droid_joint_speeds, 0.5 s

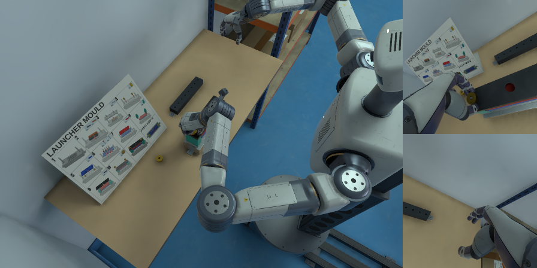R joints 105 66 -96 108 65 -81 67, 569 -360 242, 0 0 -100, 91 -42 0, 67, tips 15 6 124, 24 88 125, 7 88 125, -10 40 66, -21 39 60. L joints 90 35 -94 111 52 -80 83, 562 87 141, 0 0 -100, -100 -4 0, 26, tips 15 -25 124, 24 -66 125, 6 -66 125, -10 -40 66, -21 -39 59. Torso joints 661. Base. Camera 324 591 1045, 19 -48 -86, -93 -37 0

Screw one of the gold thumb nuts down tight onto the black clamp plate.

[0.00, 0.00, 0.00, 0.00, 0.00, 0.00, 0.00, 0.31, 0.000, 0.000, 0.000, 0.000, 0.000, 0.000, 0.000, 0.000, 0.000, 0.000, 0.000, 0.000, 0.000, 0.000, 0.000, 0.00, 0.00, 0.00, 0.00, 0.00, 0.00, 0.00, 0.93, 0.004, -0.045, -0.016, -0.003, 0.021, -0.007, -0.002, 0.020, -0.009, 0.000, 0.000, -0.005, 0.002, 0.000, -0.006, 0.000, 0.000, 0.000, 0.000]
